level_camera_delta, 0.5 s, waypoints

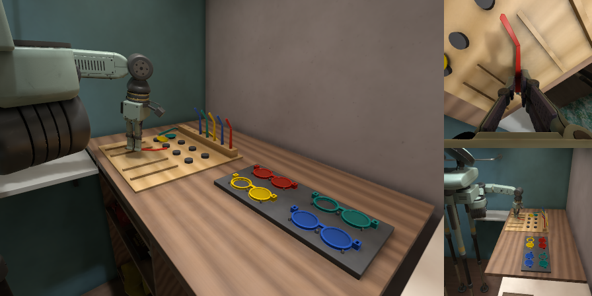R -275 282 710, -16 99 1, -11 -1 -99, 10. Base. Camera 1135, 1 37 93, 100 -3 0

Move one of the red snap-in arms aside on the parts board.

R502522500501499505490 B500500500
